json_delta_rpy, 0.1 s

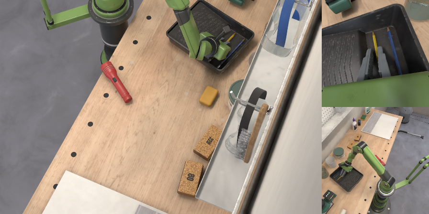R 278 340 8, -36 66 -66, 88 47 0, 14. Camera 1198 -248 1611, -42 15 -89, 36 93 -1

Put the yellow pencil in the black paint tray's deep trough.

{"arm": {"position": {"x": 0.4, "y": 0.5, "z": 8.1}}}
